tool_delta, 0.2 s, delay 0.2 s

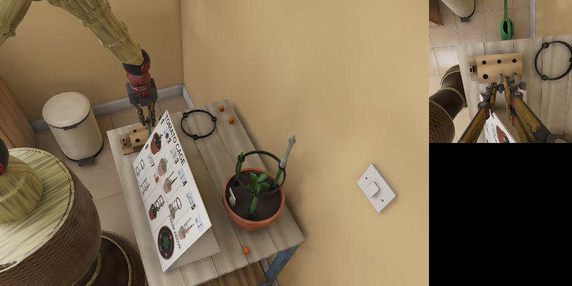R -200 992 791, 0 100 1, 95 -1 32, 16. Base. Camera 1838, 3 82 57, 100 -4 0

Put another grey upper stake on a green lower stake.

R496500428500500500484 B500500500
